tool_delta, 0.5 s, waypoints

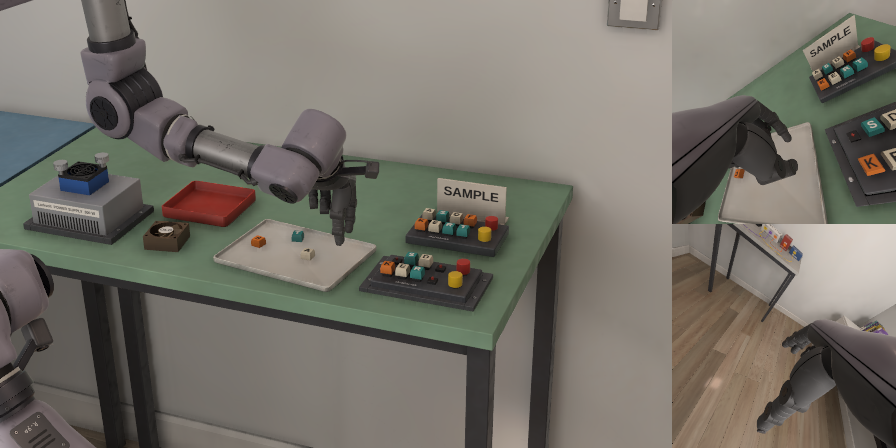R -238 670 741, 0 100 0, 84 0 -54, 96, tips 15 -12 123, 26 105 124, 5 106 125, -16 106 122, -40 102 103. L -16 799 1578, 0 100 -1, -17 0 -99, 15, tips 15 -26 124, 22 -67 125, 5 -44 74, -11 -40 66, -27 -38 60. Base. Camera 860, -1 45 89, 100 3 0

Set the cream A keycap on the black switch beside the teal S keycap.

R500500500500500500500 L438489509500499501501t500500500i500500500m500500500r500500499l500500500 B500500500
